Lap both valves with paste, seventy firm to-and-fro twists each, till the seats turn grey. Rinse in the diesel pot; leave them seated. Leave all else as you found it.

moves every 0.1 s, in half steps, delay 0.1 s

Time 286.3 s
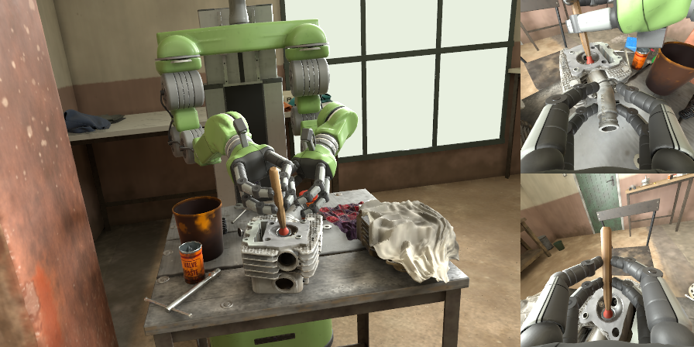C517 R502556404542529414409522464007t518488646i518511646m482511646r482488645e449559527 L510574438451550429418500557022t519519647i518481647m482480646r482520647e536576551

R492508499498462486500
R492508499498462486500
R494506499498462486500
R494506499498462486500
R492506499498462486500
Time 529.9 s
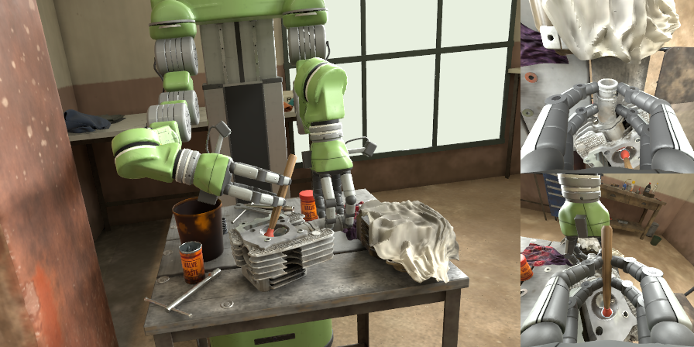C517 R504557413594533497505476403007t519488646i518511646m482511645r482488645e440537493 L529577422504598482511482402023t519520646i518481646m482480646r482520646e530541506

R499506508485536492500
R501506506485536492500
R501506508485536492500
R501506506485536492500
R501506506485538492500
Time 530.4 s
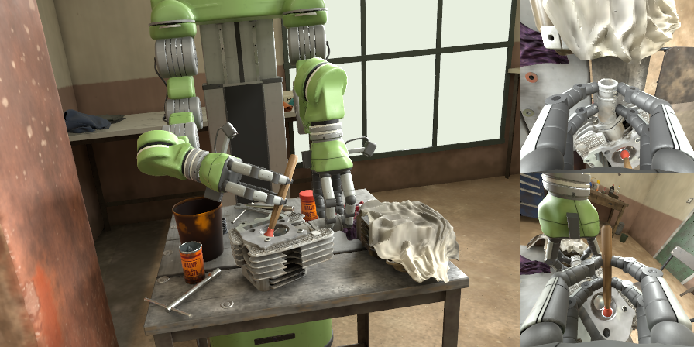C517 R504557414590524463473464411007t518488646i518511646m482511645r482488645e440553513 L529577422504598483511482402023t519520646i518481646m482480646r482520646e530541506

R501506506485538492500
R503506506485536492500
R503506505485536492500
R501506504485538492500
R501506504485538492500
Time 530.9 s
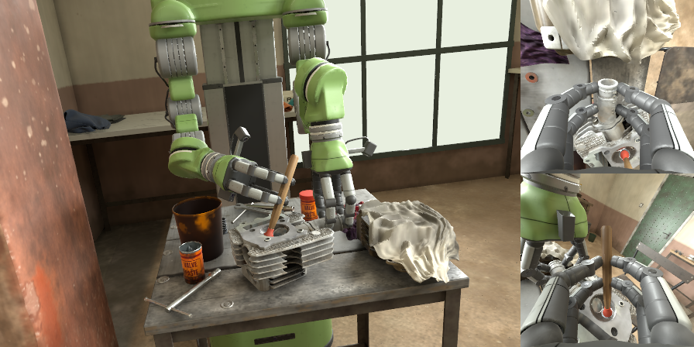C517 R504557414573511433443457430007t518488646i518511646m482511645r482488645e442561531 L529577422504598483511482402023t519520646i518481646m482480646r482520646e530540506

R501506504487532492500
R500504502496508497500
R496504499507482505500
R494502497513468508500
R494502497515464508500
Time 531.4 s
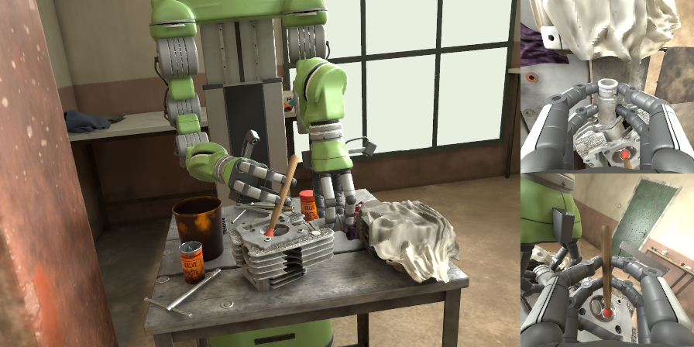C517 R504557414564505424433455441007t518488646i518511646m482511645r482488645e443563536 L529577422504598482511482402023t519520646i518481646m482480646r482520646e530540506

R494502497517462508500
R494502497515462510500
R494502497515464510500
R496502497515464510500
R496502497515464510500
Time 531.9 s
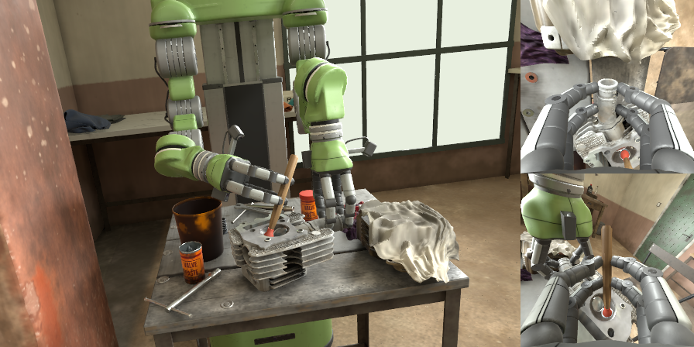C517 R504557414585519451461460417007t518488646i518511646m482511645r482488645e441557520 L529577422504598482511482402023t519520646i518481646m482480646r482520646e530541506

R496502497517464510500
R497502495517462510500
R497502495515462510500
R497502495515464510500
R498502498513470508500
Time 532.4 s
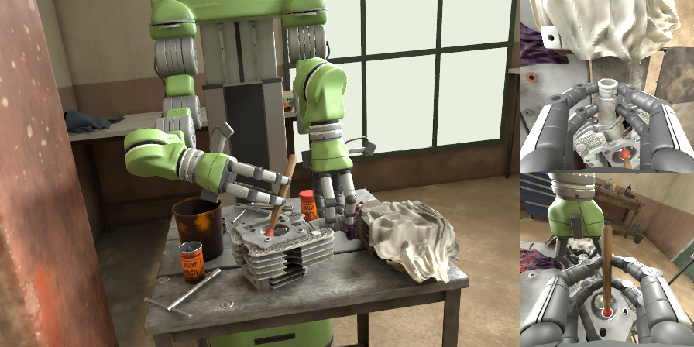C517 R504557413594531485494471404007t518488646i518511646m482511645r482488645e440543500 L529577422504598482511482402023t519520646i518481646m482480646r482520646e530541506

R498504502502494502500
R499504506492520499500
R499506508487532494500
R499506508485536492500
R501506508485536492500
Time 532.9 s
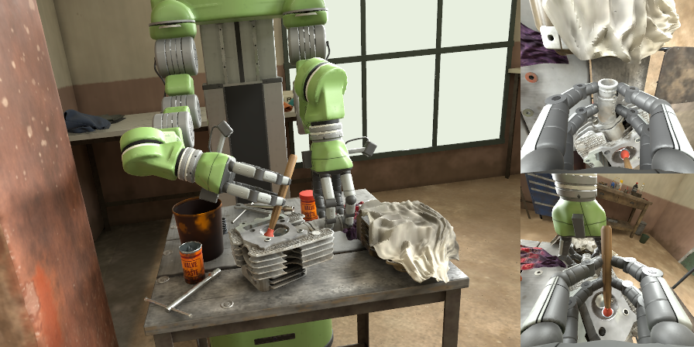C517 R504557413594531484493471405007t518488646i518511646m482511645r482488645e440544501 L529577422504598482511482402023t519520646i518481646m482480646r482520646e530541506

R501506506485536492500
R501506506485538492500
R501506506485538492500
R501506506485536492500
R503506506485536492500
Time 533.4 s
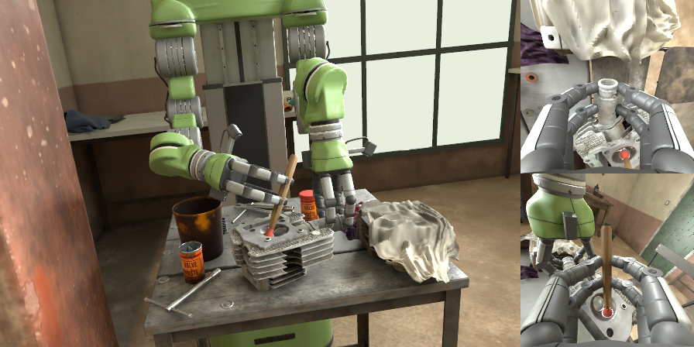C517 R504557414584519450460460417007t518488646i518511646m482511645r482488645e441557521 L529577422504598483511482402023t519520646i518481646m482480646r482520646e530540506

R503506505485538492500
R501506504485538492500
R501506504485538492500
R501506504485534492500
R501506504491522495500
